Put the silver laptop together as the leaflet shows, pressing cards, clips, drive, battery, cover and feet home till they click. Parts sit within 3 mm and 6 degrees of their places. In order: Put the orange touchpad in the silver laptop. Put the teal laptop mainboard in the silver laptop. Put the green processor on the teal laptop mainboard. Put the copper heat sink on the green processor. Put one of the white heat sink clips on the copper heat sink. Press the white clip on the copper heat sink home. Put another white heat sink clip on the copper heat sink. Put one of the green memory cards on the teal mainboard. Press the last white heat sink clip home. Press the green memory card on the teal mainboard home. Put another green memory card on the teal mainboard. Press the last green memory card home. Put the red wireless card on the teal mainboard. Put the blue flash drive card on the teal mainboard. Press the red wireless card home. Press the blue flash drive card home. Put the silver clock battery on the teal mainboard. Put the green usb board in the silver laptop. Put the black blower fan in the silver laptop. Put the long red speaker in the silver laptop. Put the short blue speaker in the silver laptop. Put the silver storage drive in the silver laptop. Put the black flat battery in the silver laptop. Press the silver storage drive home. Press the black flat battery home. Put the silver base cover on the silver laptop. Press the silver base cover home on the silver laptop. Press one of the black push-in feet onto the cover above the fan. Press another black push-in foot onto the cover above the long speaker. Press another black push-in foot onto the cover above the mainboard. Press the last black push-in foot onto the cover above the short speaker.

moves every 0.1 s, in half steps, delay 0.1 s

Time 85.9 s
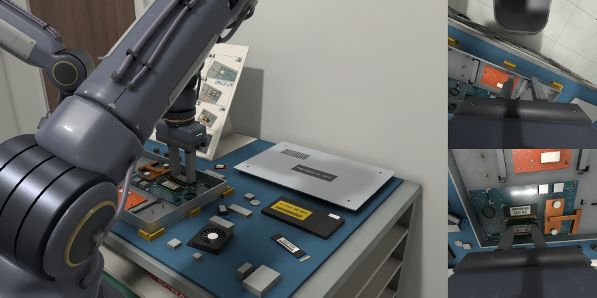C523 R479605451500600500426500567036e501503390 L434598434500600500407500538035e371492432

R499514497
R499502497
R499500497500500500500
hold
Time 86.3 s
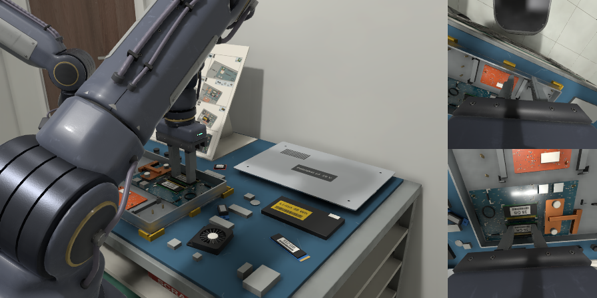C523 R479605451500600500426500567036e501503389 L434598435500600500407500538035e371492432

hold
hold
R499486497
R499470497
R498460499
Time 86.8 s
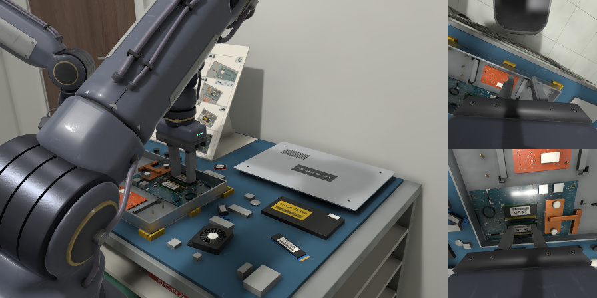C523 R479604451500600500426500567036e501502389 L434598435500600500407500538035e371492432

R498462499
R498478499
hold
hold
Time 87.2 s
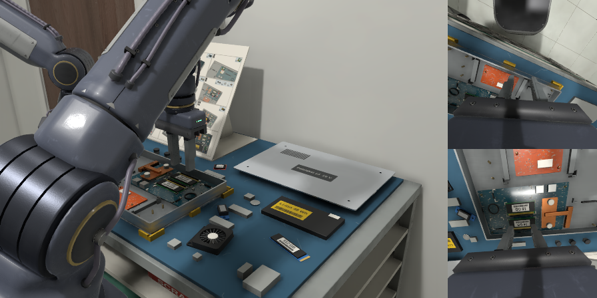C523 R479597451500600500426500567036e500499386 L434598435500600500407500538035e371492432

R499498497
hold
B500500496
B501500484
B503500466
B504500450
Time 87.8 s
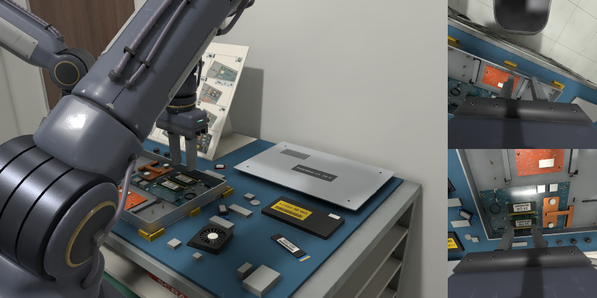C523 R481597450500600500427500568036e501499385 L435598434500600500408500539035e372492433

B504500439
B504499431
B505499431
B505499435
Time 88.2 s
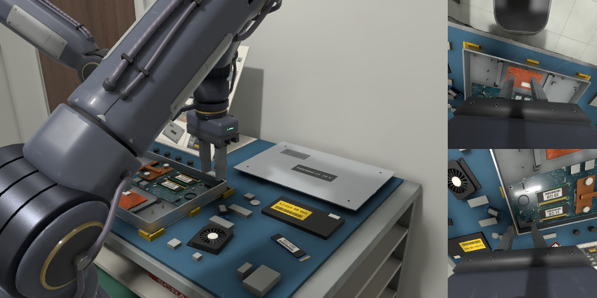C523 R496597440500600500437500578036e507499370 L448598430500600500414500552035e389492438

B504500446
B503500460
B501500478
hold
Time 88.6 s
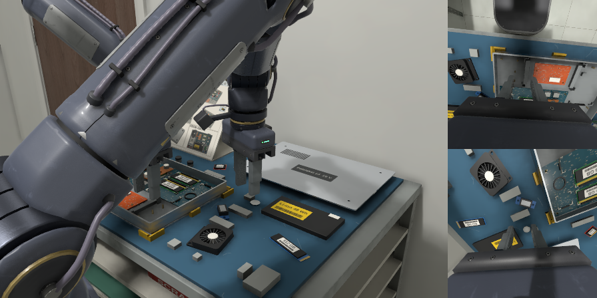C523 R513597423500600500452500588036e511499355 L465598422500600500425500567035e405492441

hold
hold
hold
hold
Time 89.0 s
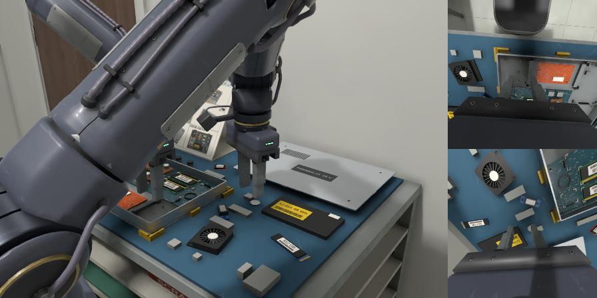C523 R514597422500600500454500589036e512499353 L466598422500600500426500568035e406492441

R499498497500502500497 L500498500500498500507
R503492490500512500500 L503490505500486500500
R508486482500526500500 L507484513500470500500
R515482465500550500500 L515480526500444500500
R522484450500574500500 L524480539500420500500
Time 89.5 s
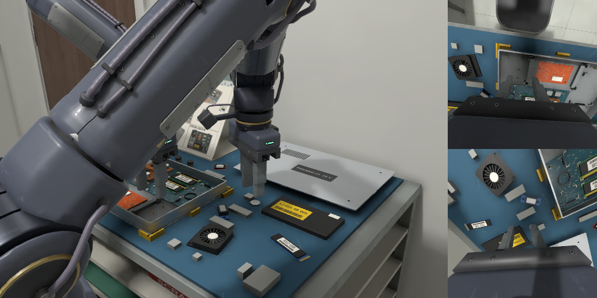C523 R515596420500600500461500592033e511498352 L467596423500600500420500560042e406491441

R527488439500588500500 L529486547500404500500
R529496436500592500500 L529494547502400501500
R529502434500596500500 L529500549502398501500
R529508436500594500500 L529500547500400500500
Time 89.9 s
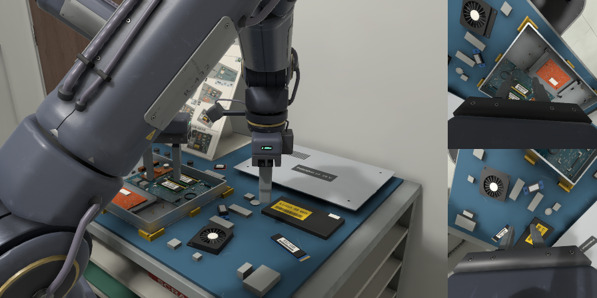C523 R520594409500600500518500598033e508492345 L472594432500600500400500501042e408491438

R527514439500590500500 L529498549500400500500
R526518443500584500500 L529498549500398500500
R518516457500562500500 L529500547503400499500
R511510472500540500500 L531500549503398499500
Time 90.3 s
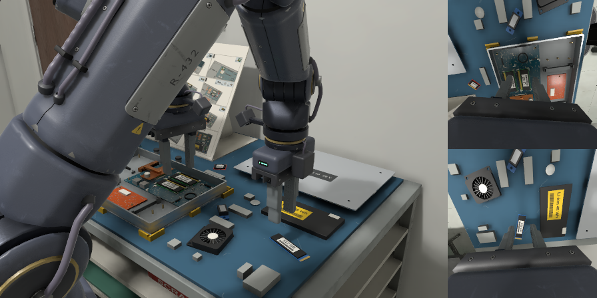C523 R525596398500600500568500573033e505488339 L478594441499600500418499442042e414492437

R504504489500518500500 L529500549500398500500
R501500496500506500500 L529502549500398500500
L529504547500398500500
L529506547500398500500
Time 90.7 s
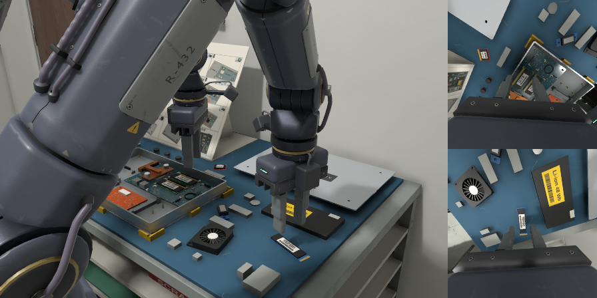C523 R528598393500600500584500554033e505487338 L485594452500600500486500401042e420495435

L529508549502398501500
L529508549502402501500
L529508549503398499500
L527508548501400498500
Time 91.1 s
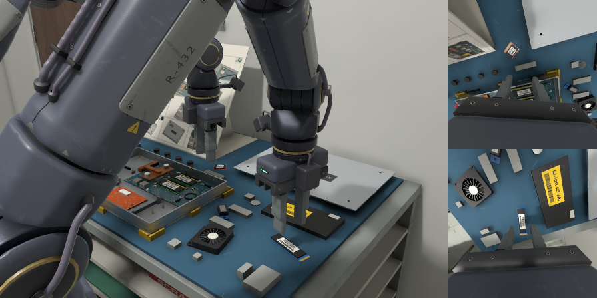C523 R528598393500600500584500554033e505487338 L492596462499600500555500416042e429501433

L527508546501402498500
L526508544500408500500
L520506531500432500500
L511504520500458500500
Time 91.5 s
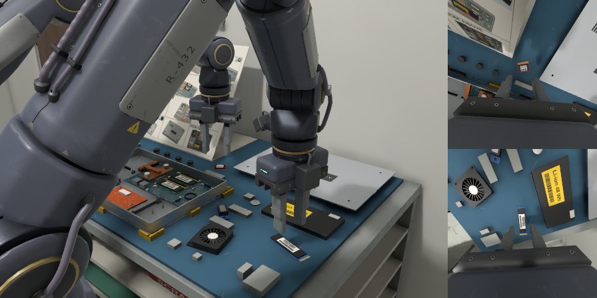C523 R528598393500600500584500554033e505487338 L497598471500600500593500463042e436509433

R496498499 L503500509503480499500
hold
hold
hold
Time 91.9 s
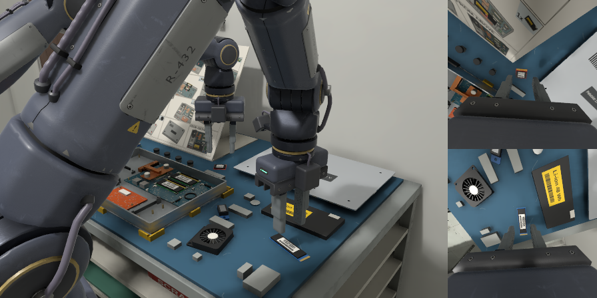C523 R528598393500600500584500554033e505487338 L500598475500600500600500490042e438512434

hold
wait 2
L497508497498500499500
L495520496
L492530498
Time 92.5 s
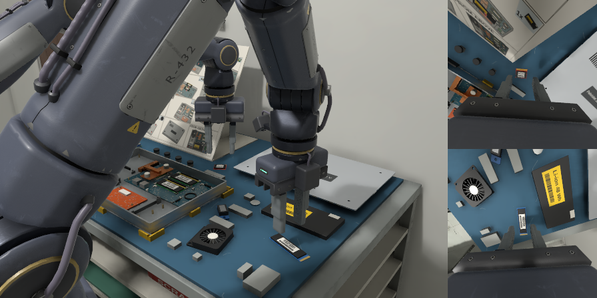C523 R528598393500600500584500554033e505487338 L500599474500600500599500490042e438512434

L494530498
L496528499
L496526499
L496520499
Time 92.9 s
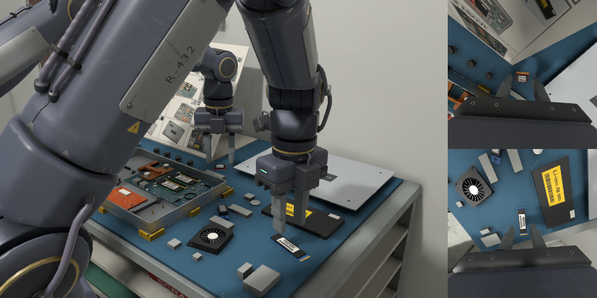C523 R528598393500600500584500554033e505487338 L499606474500600499599500490042e439514435

L498510499
hold
L498500499
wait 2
L498498499500500500481
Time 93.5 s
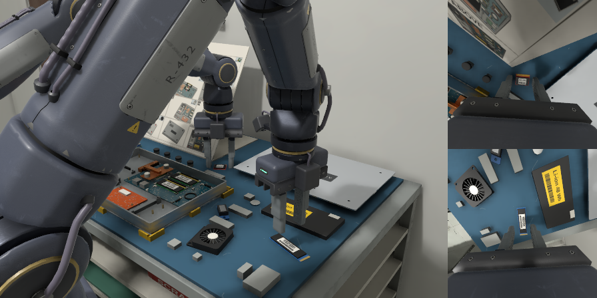C523 R528598393500600500584500554033e505487338 L499608474500600499599500490042e440516435

hold
hold
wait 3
L498498499500502500496
hold
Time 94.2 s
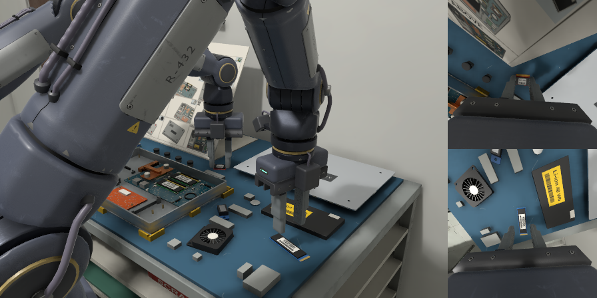C523 R528598393500600500584500554033e505487338 L499608474500600499599500490027e440516435

L498498499500500500500
hold
hold
L496480499
L497458497
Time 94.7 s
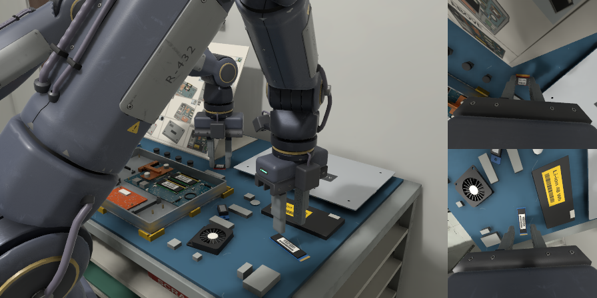C523 R528598393500600500584500554033e505487338 L499608474500600499599500489027e440516435

L496434486500506500500
L491430468500516500500
L480450431500536500500
L470480396500554500500
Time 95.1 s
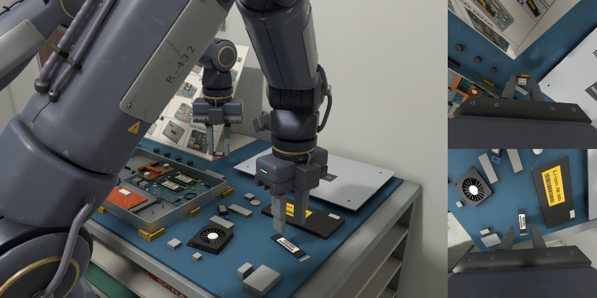C523 R528598393500600500584500554033e505487338 L498597471500600499599500485027e437509433

L467502372500566500500
L466514374497566501500
L473522406497552501500
L481522440498534499500
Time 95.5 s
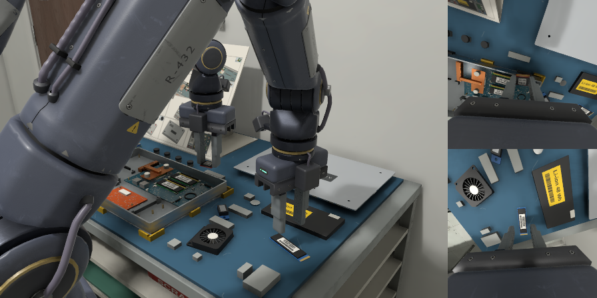C523 R528598393500600500584500554033e505487338 L492596448500600500584500445027e430496424

L491514470
L497504489500504500500
hold
L497498501
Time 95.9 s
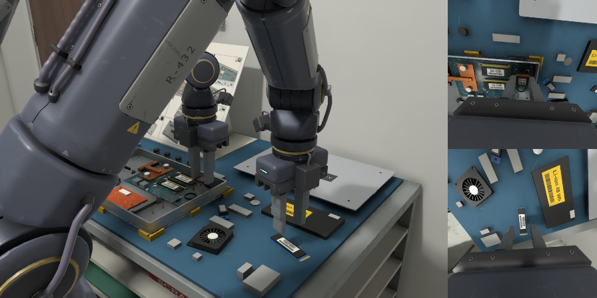C523 R528598393500600500584500554033e505487338 L490600440500600499574500433027e430494423

hold
hold
hold
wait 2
R497510501 L498508499
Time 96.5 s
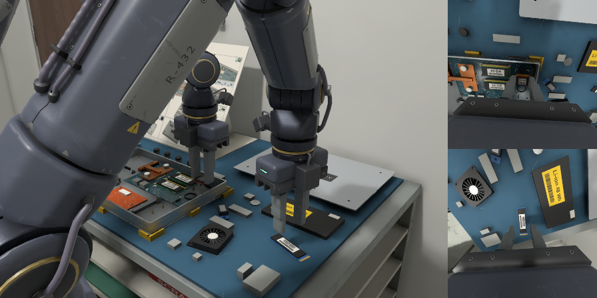C523 R528598393500600500584500554033e505487338 L490599440499600499574500433027e430494423

R497520501 L497516501
R497530501 L497522501
R497530501 L498520499
R496530499 L496516499
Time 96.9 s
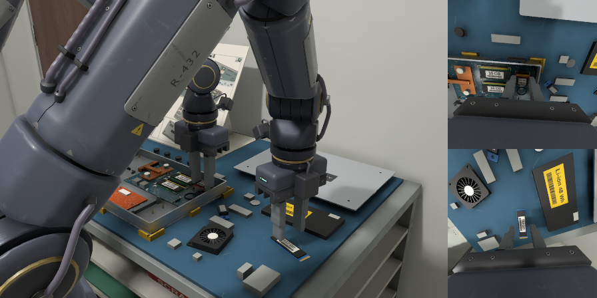C523 R528602393500600500584500554033e506489340 L490602440499600499574500433027e431495423

R498526499 L498508499
R498520499 L498504499
R498510499
hold
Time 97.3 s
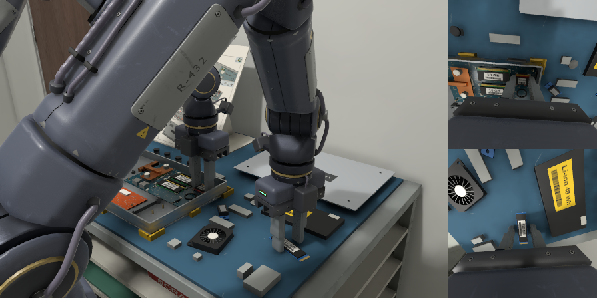C523 R528608393500600500584500554033e508492343 L490605440499600499574500433027e432496423

R498500499
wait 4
R498498499498500499482 L498500499500500500510
L498498499500500500506
R498498499500500500500
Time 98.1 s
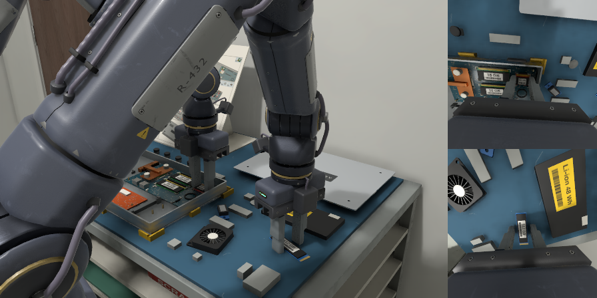C523 R528608393500600500584500554033e509492344 L490605440499600499574500433027e432496423

hold
L498494499
L498490499
R498500499500500500496 L498490499
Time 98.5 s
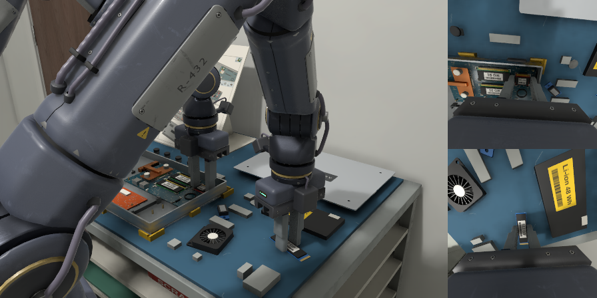C523 R528608393500600500584500554019e509492344 L490604440499600499574500433033e432496423

L499492497501500498500
hold
L496498499
hold
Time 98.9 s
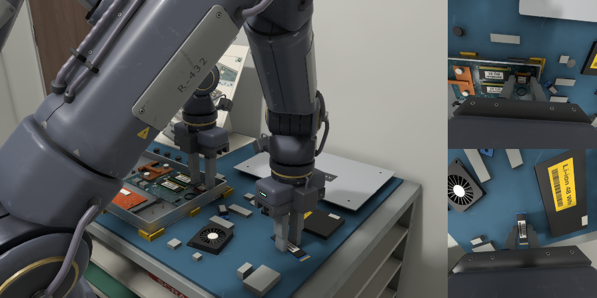C523 R528608393500600499584500554019e509492344 L490603440500600499574500433033e431495423

L498498499500500500467
L498498499
hold
hold
hold
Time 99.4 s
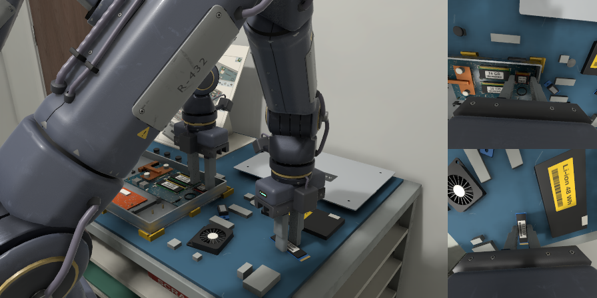C523 R528608393500600499584501554019e509492344 L490603440500600499574500433027e431495423

hold
hold
hold
L498502499
L498508499
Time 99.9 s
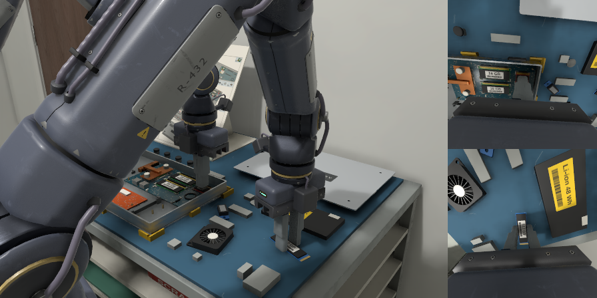C523 R528608393500600499584501554019e509492344 L490603440500600499574500433000e431495423

L498510499
hold
hold
L498510499
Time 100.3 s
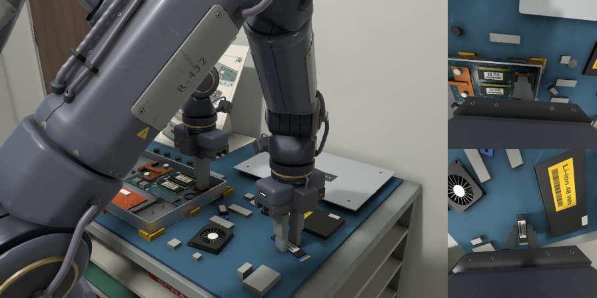C523 R528608393500600499584500554019e509492344 L490604440500600499574500433000e431496423

L498518499
L498524499
L498528499
L498528499
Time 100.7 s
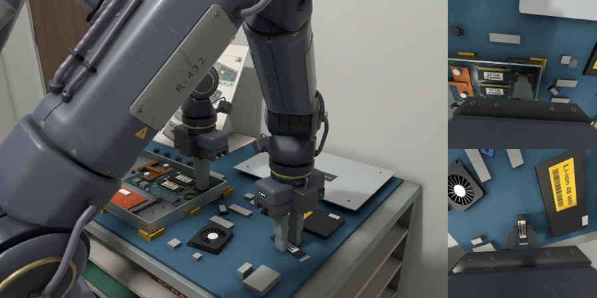C523 R527608393500600499584500554019e509492344 L490604440500600500574500433000e432496423

L498526499
L498514499
L498504499
L498502499
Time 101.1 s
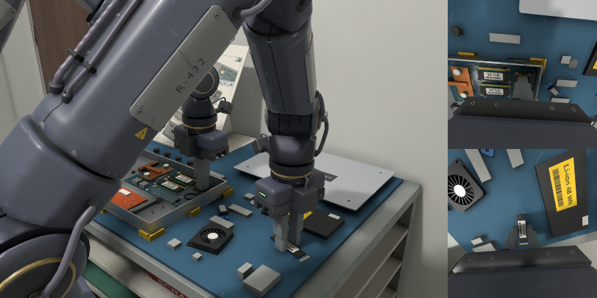C523 R527608393500600499584501554019e509492344 L490604440500600499574500433000e432496423

hold
L498502499
hold
R498496499 L498498499
R498482499 L498482499
R496462501 L495464503500502500500
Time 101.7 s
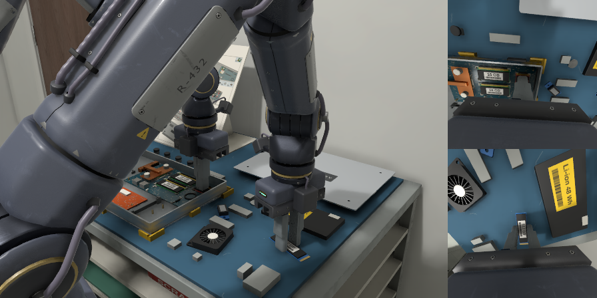C523 R528608393500600499584501554019e509492344 L490604440500600499574500433000e431496423

R490438505 L484448516501512498500
R479430514500498500500 L468446536500526500500
R451446535500494500500 L445464569500548500500
R422474555500490500500 L427486592500566500540
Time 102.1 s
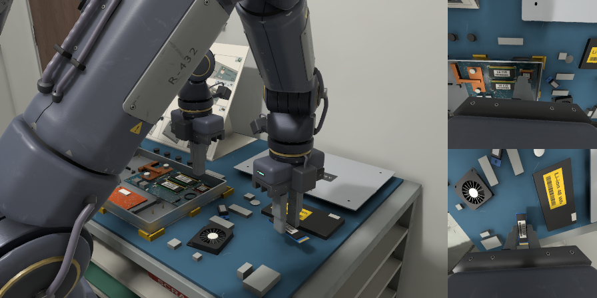C523 R527600394500600500584500554019e505487339 L488597442500600500570500429000e425492424

R398492571498486499500 L414500607500576500540
R390498577500484500500 L414500609500578500540
R388498578500484500500 L414500609500578500540
R390500579502486501500 L414500607500578500527
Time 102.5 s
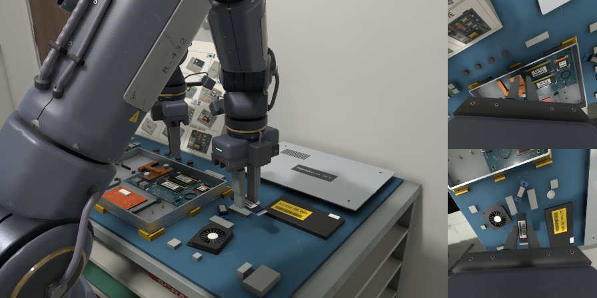C523 R511595406500600499580501560019e499486348 L474594461500600500531500405012e412492437

R389506581500486500500 L413506611502580501500
R390514579500484500500 L414512609503580499500
R395520574500486500500 L420516603501576498500
R404520566502486501500 L424516596500570500500
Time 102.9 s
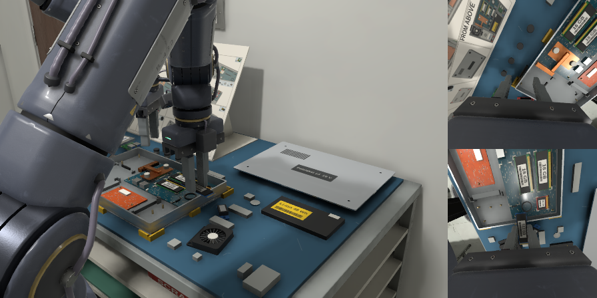C523 R485596425500600499572501569019e492490363 L454595487500600500470500405046e399496448

R426516550502490501500 L442512572502554501500
R455510530502494501500 L464508541502534501500
R482504511 L484502516502516501500
L497500503500506500500
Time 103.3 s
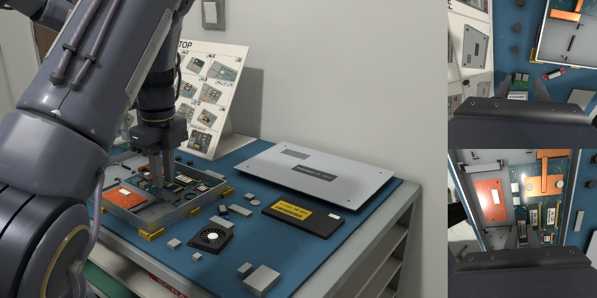C523 R470599436501600499567500574019e485494375 L442598502500600500437500422046e392502455

hold
L501498496
hold
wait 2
R503500497 L504496495
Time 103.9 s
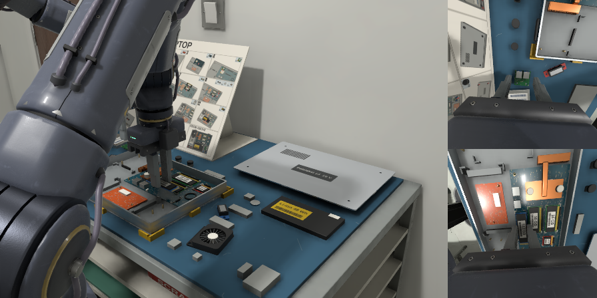C523 R469600437500600499567500575019e485495375 L441599504500600500434500425046e391502456

hold
R503500497
hold
hold
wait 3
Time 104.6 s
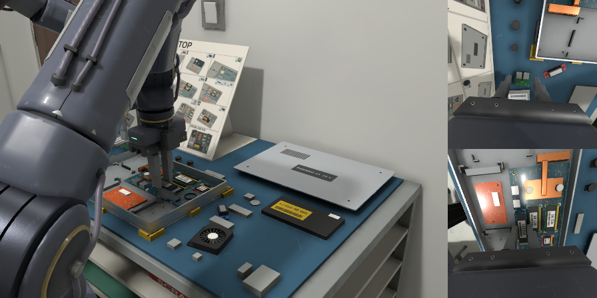C523 R470600437500600499567500575019e485495375 L442598503500600500434500425046e392502456

R498504493498500499500
R499512491
R498518493
R499518496500502500500
R499514497
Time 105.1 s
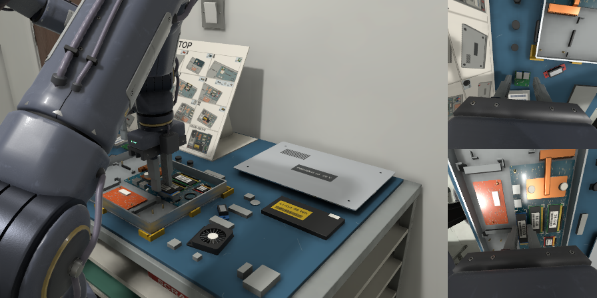C523 R469602436501600498567501575019e485496376 L442598503500600500434500425046e392502456

R499508497
hold
hold
hold
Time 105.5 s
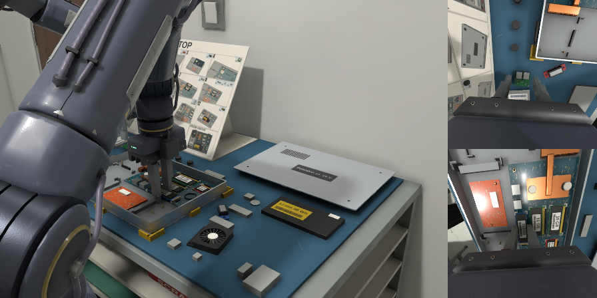C523 R469605436501600498567501574019e485497377 L442598503500600500434500425046e392502456

R501498498500500500510
R501498498500500500506
hold
hold
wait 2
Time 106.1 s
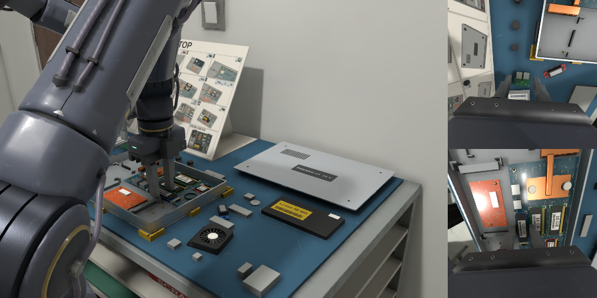C523 R469604436501600498567501574026e485497377 L442598503500600500434500425046e392502456

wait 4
R501496498
R501492498
R501490496502500501500
R506494495
